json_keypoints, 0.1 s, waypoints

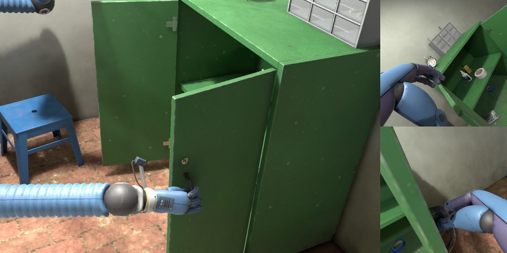R 995 -726 559, 60 65 -47, 76 -64 8, 0, tips 15 40 144, 26 46 143, 5 42 142, -10 58 138. L 717 48 957, 40 -12 -91, -86 28 -42, 116, tips 15 27 139, 23 -111 142, 6 -111 142, -11 -112 137. Camera 722 -1622 1395, 23 80 -55, 97 -24 5
{"right": {"points": [923.4, -803.7, 615.3, 987.5, -719.3, 558.2, 1002.8, -732.2, 559.8], "thumb": [15.1, 40.0, 143.7], "index": [25.7, 46.2, 142.9], "middle": [4.5, 42.5, 141.8], "ring": [-10.4, 58.3, 138.2]}, "left": {"points": [668.5, 62.8, 1065.7, 657.8, 66.8, 928.2, 775.5, 29.0, 985.4], "thumb": [15.1, 26.8, 138.8], "index": [23.1, -110.9, 142.2], "middle": [6.0, -110.8, 142.1], "ring": [-10.5, -111.5, 137.5]}}

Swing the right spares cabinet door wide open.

{"right": {"points": [922.5, -810.4, 614.3, 988.0, -727.2, 557.1, 1003.0, -740.2, 558.9], "thumb": [14.8, 40.6, 143.4], "index": [24.7, 46.2, 142.9], "middle": [4.0, 42.9, 141.5], "ring": [-10.5, 58.6, 137.5]}, "left": {"points": [668.2, 62.7, 1066.1, 657.5, 66.7, 928.6, 775.2, 28.8, 985.8]}}
